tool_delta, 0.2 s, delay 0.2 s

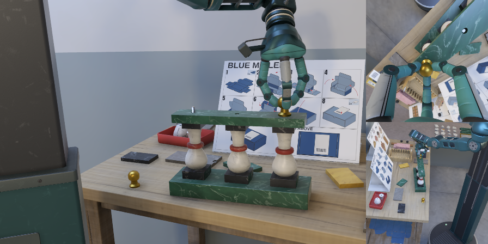R 209 199 882, 5 100 -5, 13 4 99, 24, tips 0 -23 151, 17 10 151, -15 9 150. Base. Camera 428, -2 25 97, 100 6 0

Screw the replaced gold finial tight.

R502497500500501502505t500497500i503502500m498501500 B500500500
